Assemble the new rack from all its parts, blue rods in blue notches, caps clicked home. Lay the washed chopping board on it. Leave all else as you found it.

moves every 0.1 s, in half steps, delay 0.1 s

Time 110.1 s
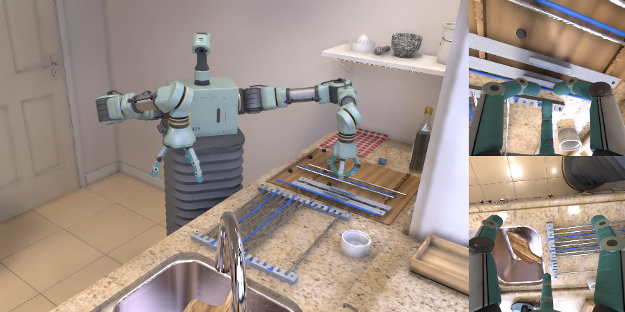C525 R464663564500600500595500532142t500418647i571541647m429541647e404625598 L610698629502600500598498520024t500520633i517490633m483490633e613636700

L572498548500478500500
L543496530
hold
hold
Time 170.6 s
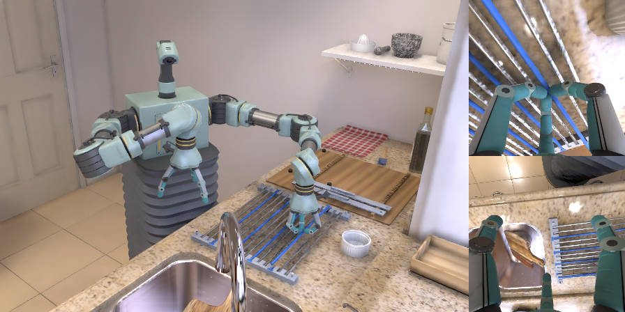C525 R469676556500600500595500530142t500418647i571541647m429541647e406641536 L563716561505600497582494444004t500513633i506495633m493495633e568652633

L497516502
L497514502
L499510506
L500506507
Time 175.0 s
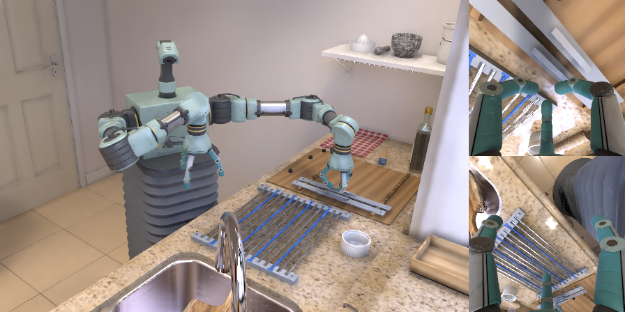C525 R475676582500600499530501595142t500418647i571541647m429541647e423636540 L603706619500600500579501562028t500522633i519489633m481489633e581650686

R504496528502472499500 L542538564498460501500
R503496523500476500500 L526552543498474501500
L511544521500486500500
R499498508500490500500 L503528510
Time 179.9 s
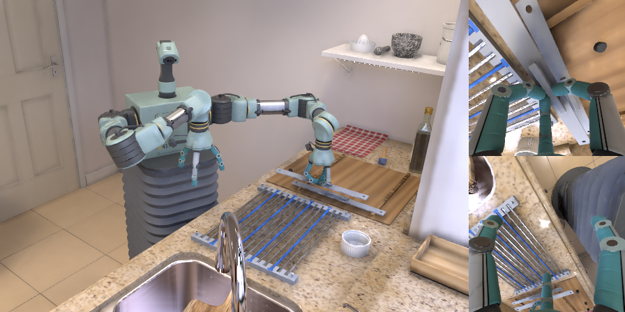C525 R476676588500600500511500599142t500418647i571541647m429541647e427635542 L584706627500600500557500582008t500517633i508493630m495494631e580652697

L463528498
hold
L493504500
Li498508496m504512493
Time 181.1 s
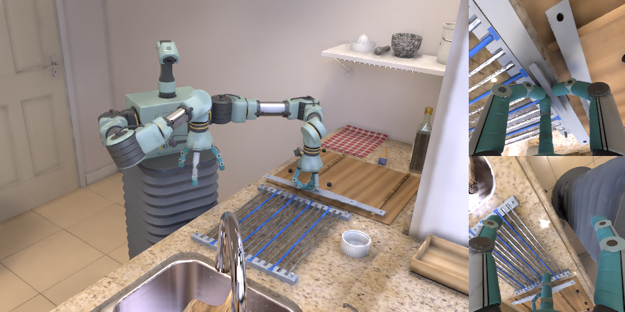C525 R476676588500600500511500599142t500418647i571541647m429541647e427635542 L576712625499600499556501583008t500517633i508494630m495494631e580655696

L459510446495500506500
L469510463i500509497m503512494
L480504480
L490500493
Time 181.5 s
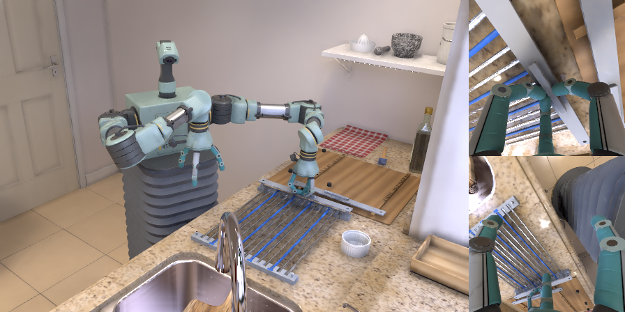C525 R476676588500600500511500599142t500418647i571541647m429541647e427635542 L570713617496600497556504583008t500518633i508494630m495494631e581656689

L494498499498500501500
hold
hold
hold
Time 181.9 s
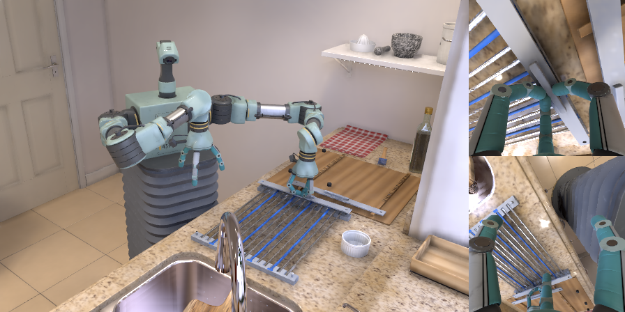C525 R476676588500600500511500599142t500418647i571541647m429541647e427635542 L570714617496600497556505583008t500518633i508494630m495494631e581657689

L497498500
L497500500
L498502501
L498506501
L498508501
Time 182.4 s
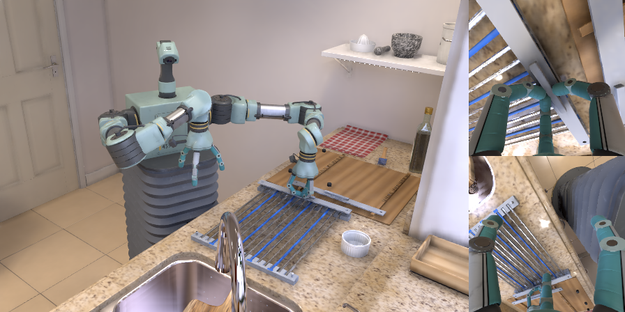C525 R476676588500600500511500599142t500418647i571541647m429541647e427635542 L570714617495600497556505583008t500518633i508494630m495494631e581657689

L498510501
L497512500
L496512501
L496510501
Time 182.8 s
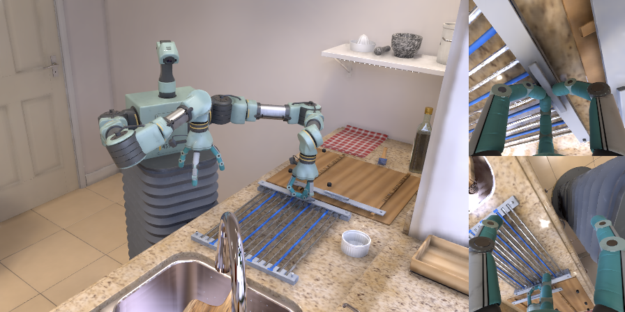C525 R476676588500600500511500599142t500418647i571541647m429541647e427635542 L570716617495600496556505583008t500518633i508494630m495494632e581658689

hold
hold
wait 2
Lt500491494i499504498m503505496
Lt500498499i500501500m500502499
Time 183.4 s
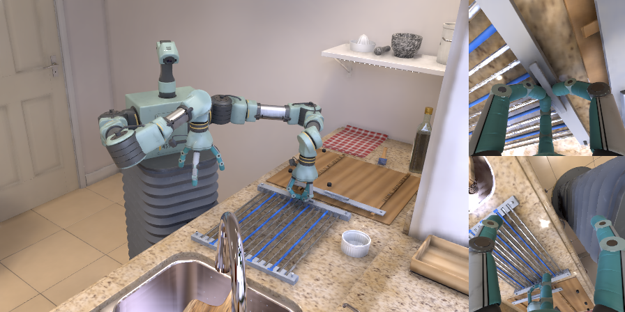C525 R476676588500600500511500599142t500418647i571541647m429541647e427635542 L570718617495600497556505583008t500518633i508494630m495494632e581659689

Lt500501500i501500500m499500500
Lt500503500i502499500m498499500
Lt500504500i504498500m497498500
Lt500505500i506497501m493497500
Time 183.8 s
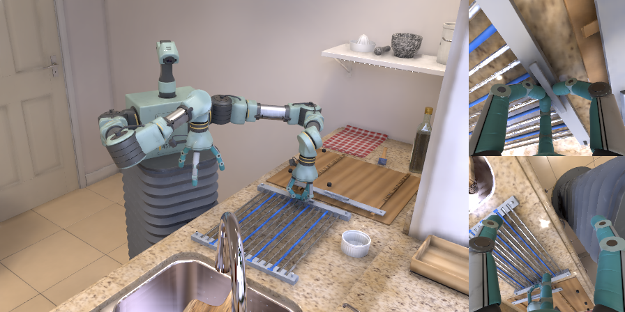C525 R476676588500600500511500599142t500418647i571541647m429541647e427635542 L570718617495600496556505583011t500519633i509493631m494493632e581659689

Lt500506499i509496501m488495500
Lt500502499i508497501
Lt500499500i506498501m492497501
Lm496499501
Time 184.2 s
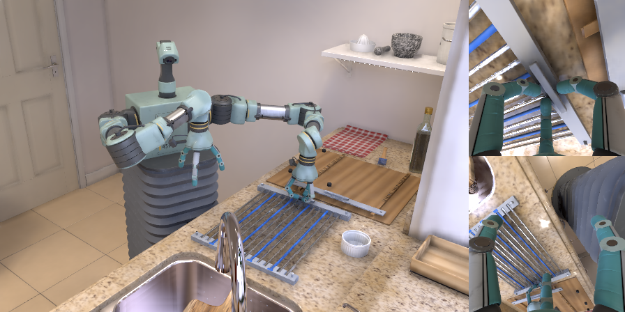C525 R476676588500600500511500599142t500418647i571541647m429541647e427635542 L570718617495600496556505583027t500525632i517490632m484489632e581659689

L498490501
L498466501
L503442513500502500500
L514426545500510500500
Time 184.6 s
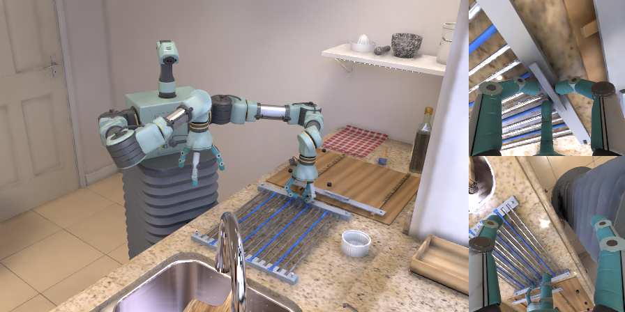C525 R476676588500600500511500599142t500418647i571541647m429541647e427635542 L570717617495600496556505583030t500523633i520489632m480488633e581658689

L527428580500520497500
L538448615500530497500
L545470634500536497500
L550486643502538499500
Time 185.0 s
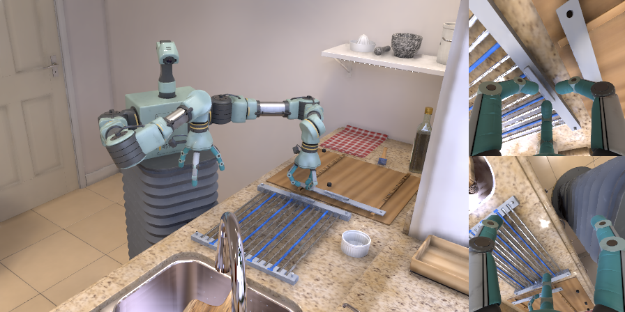C525 R476676588500600500511500599142t500418647i571541647m429541647e427635542 L573707625496600497562505578030t500523633i520489632m480488633e580654698

L551494645502538499500
L551496645502540499500
L549498646500540497500
L551498648500540497500
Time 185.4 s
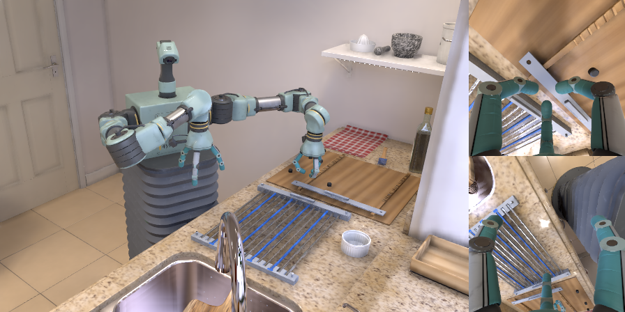C525 R476676588500600500511500599142t500418647i571541647m429541647e427635542 L581705647496600498576505565030t500523633i520489632m480488633e574652718

L552496649500540497500e438494606
L552496649500540497500e435494596
L554496648500540497500e436496584
L551498648502540496500
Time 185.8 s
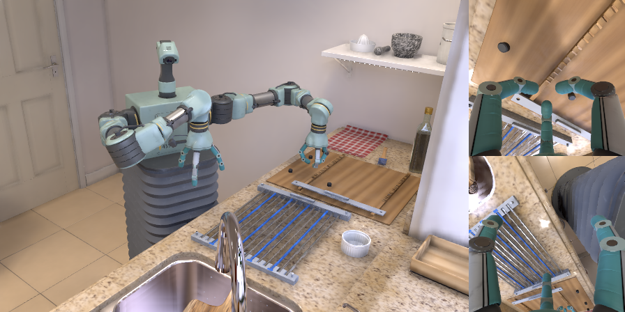C525 R476676588500600500511500599142t500418647i571541647m429541647e427635542 L589705669497600498588504548030t500523633i520489632m480488633e564650735

L552498647502540496500
L551496648502540496500
L551496648500540497500
L551496648500540497500
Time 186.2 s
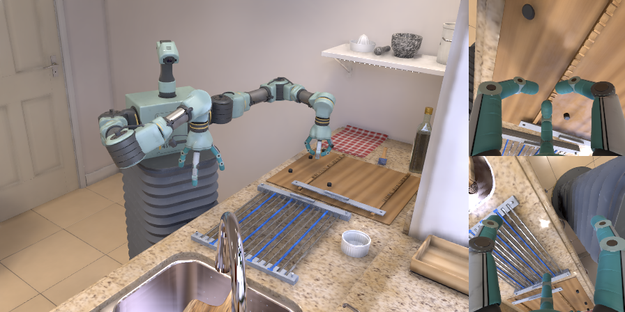C525 R476676588500600500511500599142t500418647i571541647m429541647e427635542 L597706691498600499596502529030t500523633i520489632m480488633e554648747

L551496648500540497500e462480532
L552496649502540496500e468482524
L552500647502538496500e478490517
L550512643503538498500
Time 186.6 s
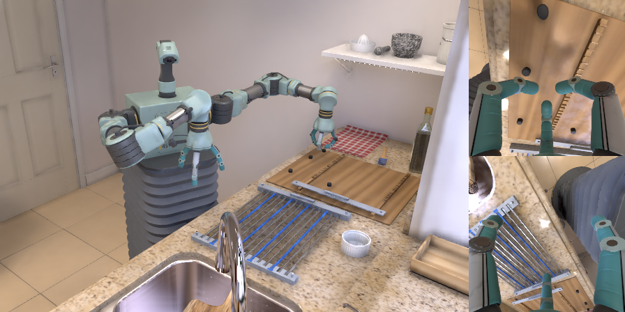C525 R476676588500600500511500599142t500418647i571541647m429541647e427635542 L604706713499600499600502509030t500523633i520489632m480488633e546645753

L545528627500534497500
L530548595502526499500
L517558558
L505546526
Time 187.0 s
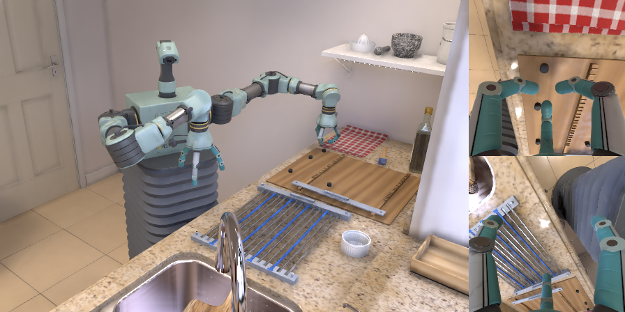C525 R476676588500600500511500599142t500418647i571541647m429541647e427635542 L612709733499600499600501491030t500523633i520489632m480488633e545644754

hold
hold
hold
hold
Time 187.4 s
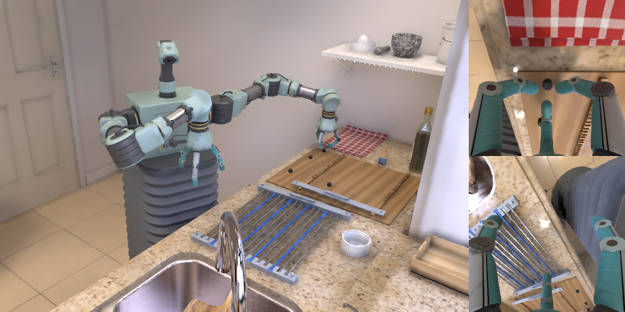C525 R476676588500600500511500599142t500418647i571541647m429541647e427636542 L613715736499600500599501488030t500523633i520489632m480488633e545646754

L498506501
L498516501
L500524500
L497526500
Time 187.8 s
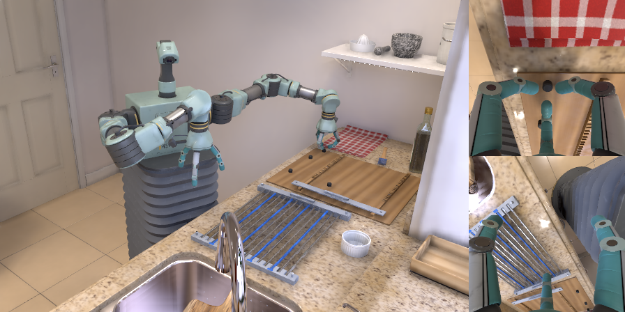C525 R476676588500600500511500599142t500418647i571541647m429541647e427636542 L613717736500600500599500488030t500523633i520489632m480488633e545647754

L497518500
hold
hold
hold
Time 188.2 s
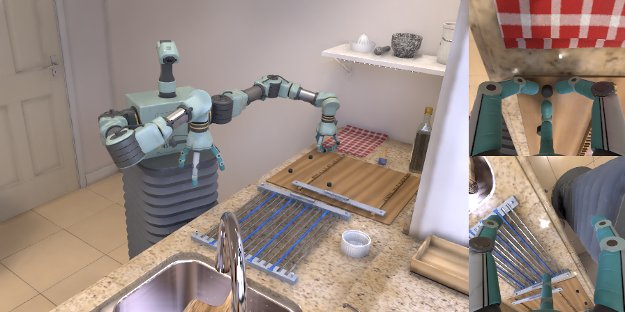C525 R476676588500600500511500599142t500418647i571541647m429541647e427635542 L613720736499600500599501488030t500523633i520489632m480488633e545648753

hold
Lt500494500i496502501m504503500
hold
Li496502500m504503500
Lt500496500i495503500m505502500
Lt500496500i495503500m504502500
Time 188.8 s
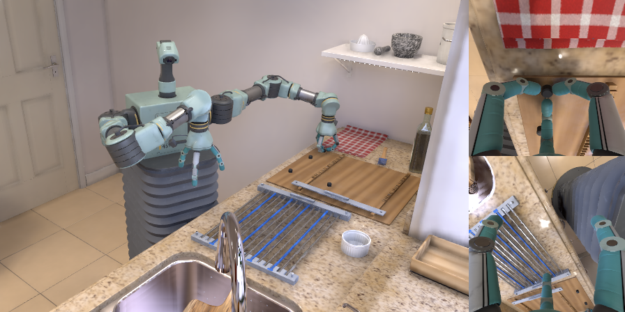C525 R476676588500600500511500599142t500418647i571541647m429541647e427635542 L613720736500600500599500488021t500518633i516491633m484491633e545648753

Lm505502500
Lt500501500i499500500m502501500
Lt500493494i489506491m510506492
Lt500485488i480511481m519511482
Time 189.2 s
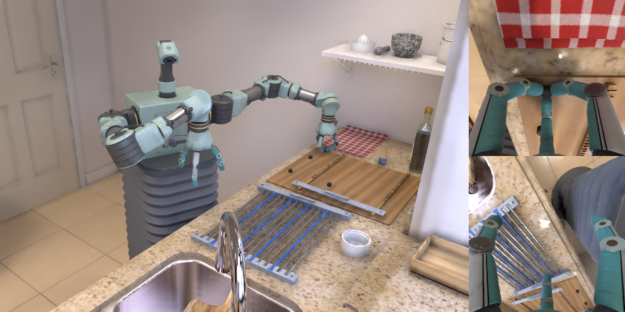C525 R476676588500600500511500599142t500418647i571541647m429541647e427635542 L613720736500600500599500488015t500515634i513492634m487492634e545648753

Lt500482486i477513478m522513478
L497482500t500486491i482511485m518510485
L497456500e500494500
L495430484e499478498
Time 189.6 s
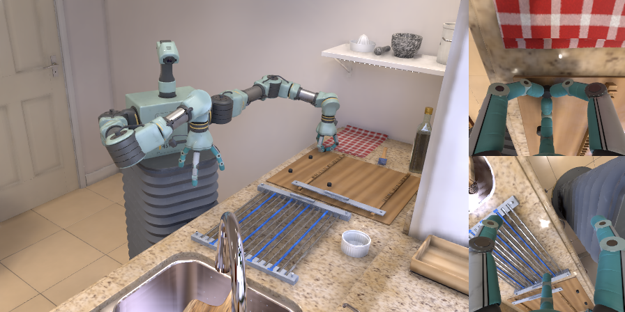C525 R476676588500600500511500599142t500418647i571541647m429541647e427635542 L613720736500600500599500488012t500514632i512493632m488493632e545648753

L493412455i481511484e507474492
L492418418
L491440383500498500500
L491468361
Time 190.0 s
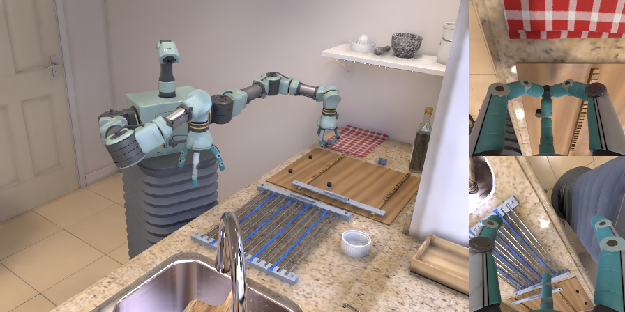C525 R476676588500600500511500599142t500418647i571541647m429541647e427635542 L612709731500600500599500488012t500514632i512493632m488493632e545644753

L490486349500496500500
L489494345e558516445
L488496343e562524440
L488496343499498498500
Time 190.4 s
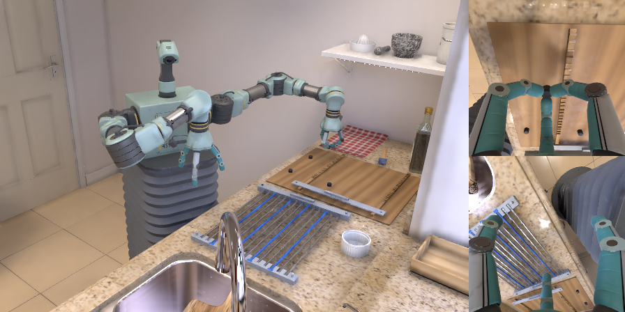C525 R476676588500600500511500599142t500418647i571541647m429541647e427635542 L612705710500600501599500489012t500514632i512493632m488493632e552644747

L488494343499496498500
L488496343
L488498343
L488498343498498501500
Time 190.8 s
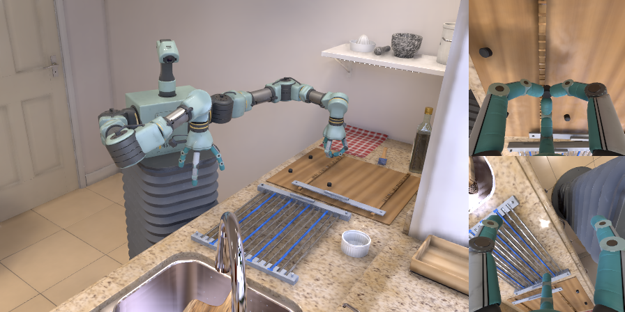C525 R476676588500600500511500599142t500418647i571541647m429541647e427635542 L611705686500600500600500491012t500514632i512493632m488493632e562647737

L488496343498498501500
L489496342
L488496343500496500500
L486498341
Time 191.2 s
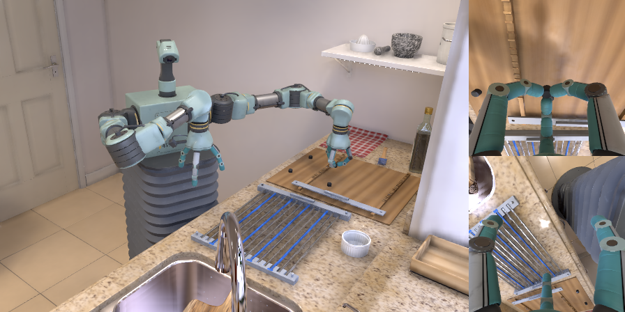C525 R476676588500600500511500599142t500418647i571541647m429541647e427635542 L610705662500600500600500492012t500514632i512493632m488493632e572650722

L486496341499496498500
L488496343
L488496343
L488496343499498498500
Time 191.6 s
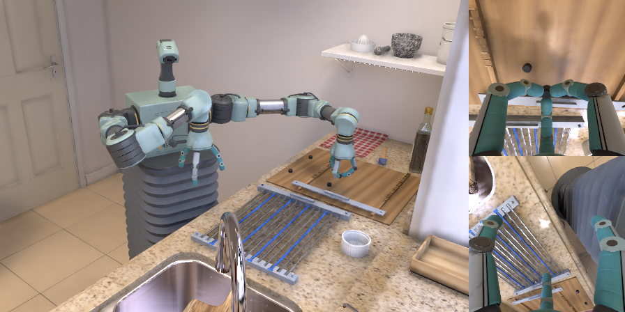C525 R476676588500600500511500599142t500418647i571541647m429541647e427635542 L609706639500600500600500494012t500514632i512493632m488493632e579654702

L488496343
L488496343499496498500
L488498343
L487506359
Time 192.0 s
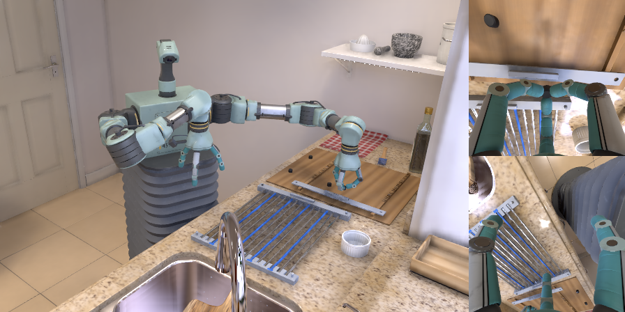C525 R476676588500600500511500599142t500418647i571541647m429541647e427635542 L608706615500600500600500495012t500514632i512493632m488493632e581656680

L488516386500498500500
L491522423
L495516458
L497508482
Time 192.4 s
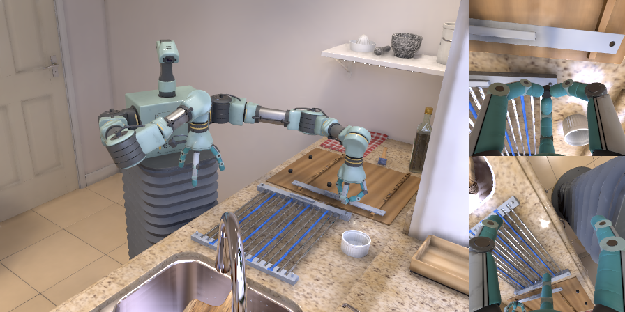C525 R476676588500600500511500599142t500418647i571541647m429541647e427635542 L607708596499600500600501496012t500514632i512493632m488493632e579656660

hold
Lt500487491m517512485
hold
hold
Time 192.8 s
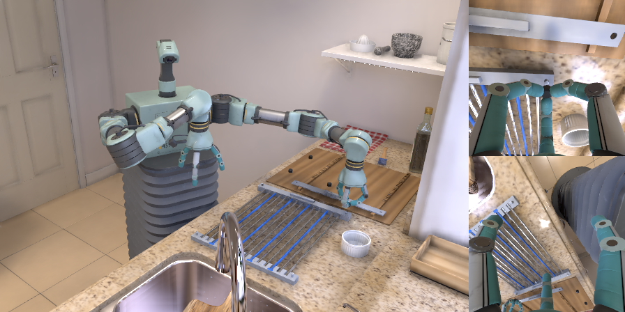C525 R476676588500600500511500599142t500418647i571541647m429541647e427635542 L607709593500600500600500496012t500514632i512493632m488493632e578657658

L496508501
L496518501
L496524501
L496524501
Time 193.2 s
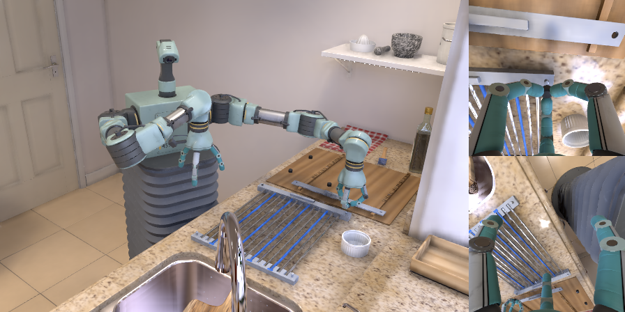C525 R476676588500600500511500599142t500418647i571541647m429541647e427635542 L607710593500600500600500496012t500514632i512493632m488493632e578657658

L496518501
L496516501
L496512501
L497508500
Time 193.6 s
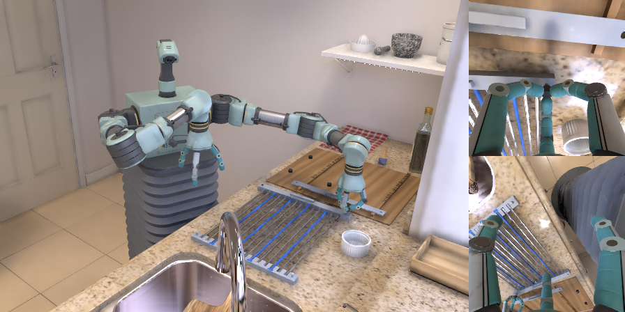C525 R476676588500600500511500599142t500418647i571541647m429541647e427635542 L607714593500600500600500496012t500514632i512493632m488493632e578660658

L497504500
hold
hold
hold
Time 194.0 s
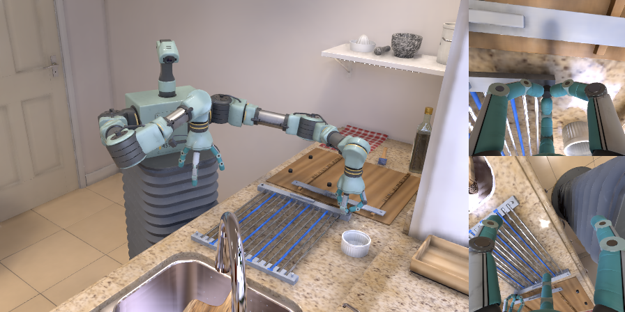C525 R476676588500600500511500599142t500418647i571541647m429541647e427635542 L607715593500600500600500496012t500514632i512493632m488493632e578660658

L497504502
L497512502t500486489i481512482m518512483
L497518502t500484488i479514479m521513480
L496522501
L496530501t500483487i477514478m522514479
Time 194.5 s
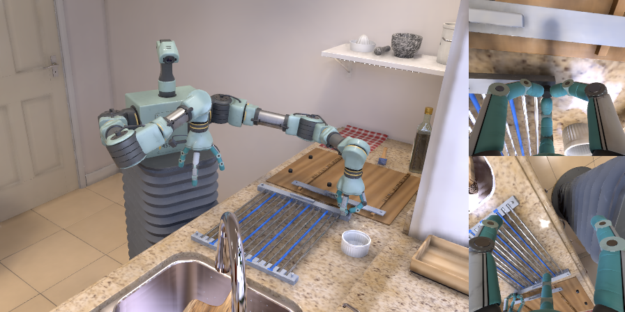C525 R476676588500600500511500599142t500418647i571541647m429541647e427635542 L607716593500600500600500496012t500514632i512493632m488493631e578661658

L497536502t500482486i476515476m523515477
L497538502t500481486i475514476m524514477
L498534501t500481486
L498524501
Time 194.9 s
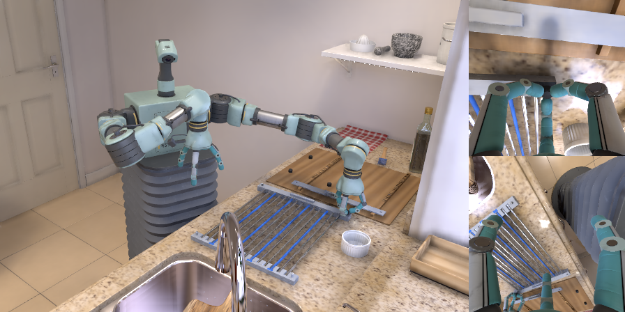C525 R475675588500600500511500599142t500418647i571541647m429541647e427635542 L607717593500600499600500497013t500514631i513493631m488493631e578662658

L498514501
L498506501
L498498501
L497496502
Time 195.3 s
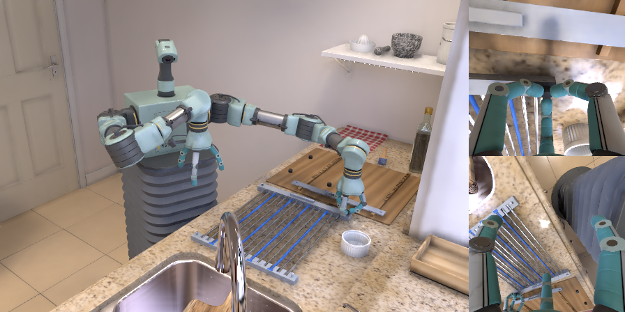C525 R476676588500600500511500599142t500418647i571541647m429541647e427635542 L607717593500600499600500497013t500514631i513493631m488493631e578662657

hold
hold
hold
L496496501
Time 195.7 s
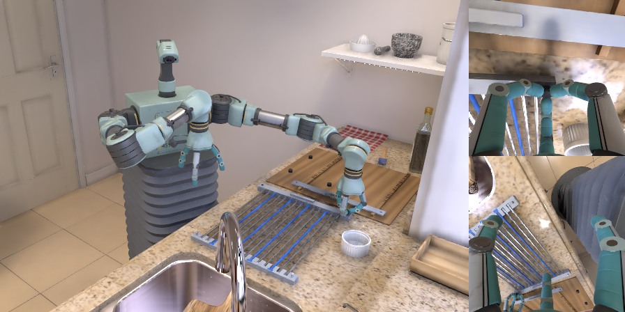C525 R476676588500600500511500599142t500418647i571541647m429541647e427635542 L607717593500600500600500496012t500514632i512493632m488493631e578661658

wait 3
Lt500484487i478513479m521513480
Lt500493495i489506493m510506493
Lt500501500i500500501m500500501
Lt500502500i501499500m499499500
Lt500503500i503498500m497498500
Lt500504499i503498499m497498499
Lt500507500i506496500m493496500
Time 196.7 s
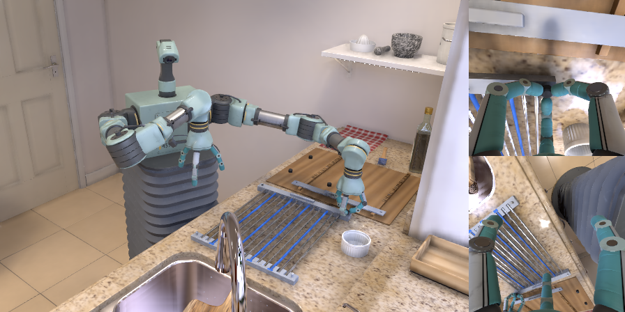C525 R476676588500600500511500599142t500418647i571541647m429541647e427635542 L607717593500600500600500496016t500516632i514492632m487492632e578661658

L497496502m494497501
Lm496498501
Lt500501501
L497494502
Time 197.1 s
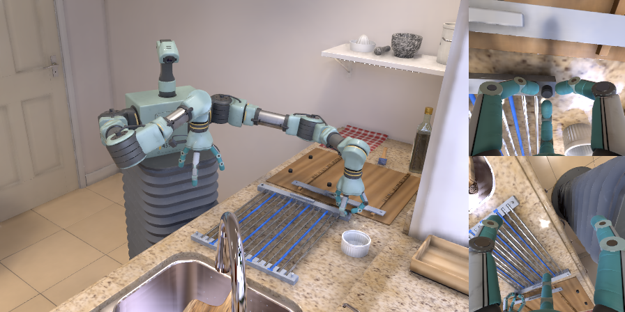C525 R476676588500600500511500599142t500418647i571541647m429541647e427635542 L607717593500600500600500496029t500523632i519489632m481489632e578661658

L497476500
L498450501
L501416514
L504392535
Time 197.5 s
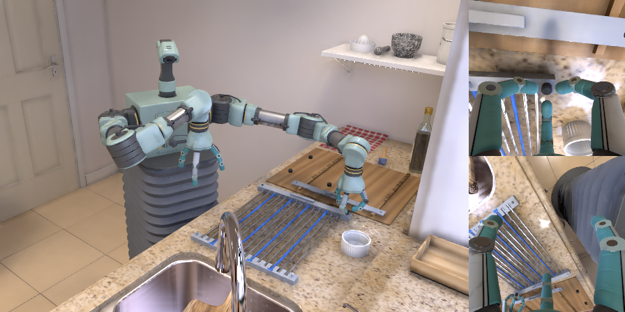C525 R476676588500600500511500599142t500418647i571541647m429541647e427635542 L607713593500600500600500496030t500523633i520488632m481489632e578660658

L511400570
L518424605500498500500
L523458634
L526480649
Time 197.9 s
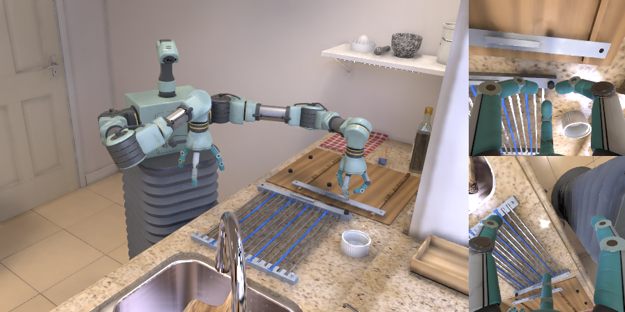C525 R476676588500600500511500599142t500418647i571541647m429541647e427635542 L609700603500600500600500497030t500523633i520488632m481489632e580652665

L527490653
L527496653
L527496653500498500500
L527496653
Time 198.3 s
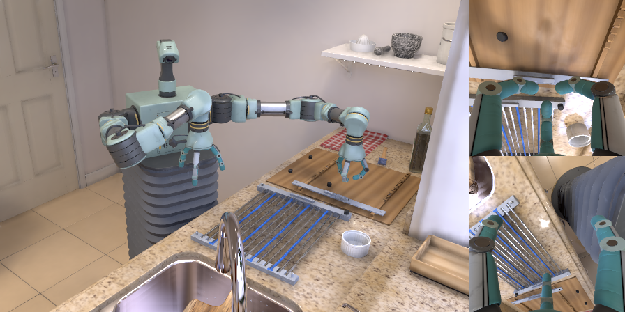C525 R476676588500600500511500599142t500418647i571541647m429541647e427635542 L613699626500600500600500497030t500523633i520488632m481489632e581651685

L527496656
L527496656
L527496656503498500500
L528496655
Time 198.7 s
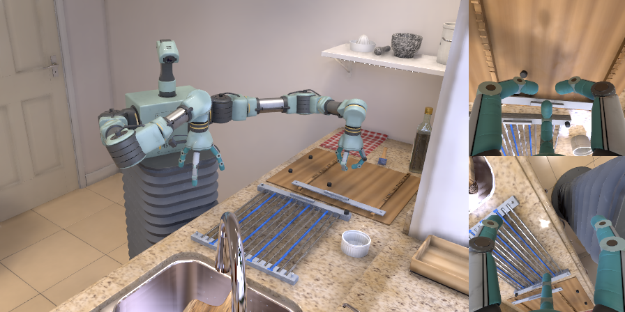C525 R476676588500600500511500599142t500418647i571541647m429541647e427635542 L618698649500600499600500498030t500523633i520488632m481489632e578651704

L528498655
L527498653500498500500
L525498640
L520496618
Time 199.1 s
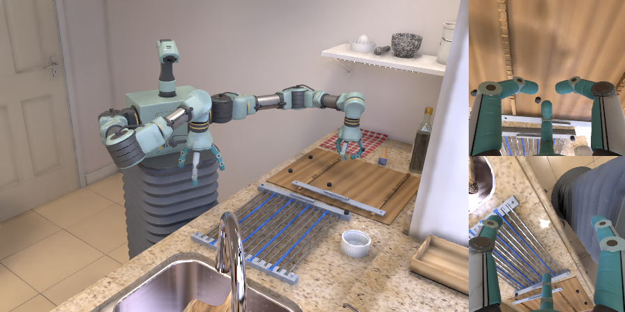C525 R476676588500600500511500599142t500418647i571541647m429541647e427635542 L622699672500600500600500499030t500523633i520488632m481489632e573650719

L512496581
L507496545
L502496519
hold
